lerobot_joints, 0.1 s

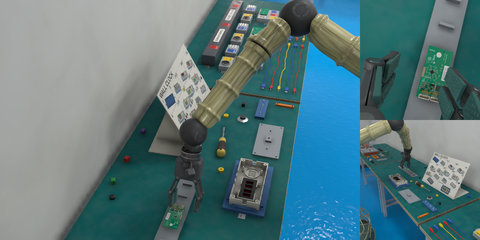R joints 115 9 49 97 -44 -37 132, 699 164 73, -9 37 -93, 98 22 -1, 66. Torso joints 616. Base. Camera 227 1042 1105, 40 -71 -58, -87 -49 0
{"j1.pos": 115.0, "j2.pos": 9.5, "j3.pos": 48.5, "j4.pos": 96.8, "j5.pos": -43.6, "j6.pos": -36.6, "j7.pos": 132.0, "grip.pos": 59, "t1.pos": 615.6, "forward.pos": 0.0, "left.pos": 0.0, "turn_left.pos": 0.0}

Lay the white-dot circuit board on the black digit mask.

{"j1.pos": 114.0, "j2.pos": 5.1, "j3.pos": 48.3, "j4.pos": 91.6, "j5.pos": -42.7, "j6.pos": -38.2, "j7.pos": 131.9, "grip.pos": 59, "t1.pos": 615.7, "forward.pos": 0.0, "left.pos": 0.0, "turn_left.pos": 0.0}
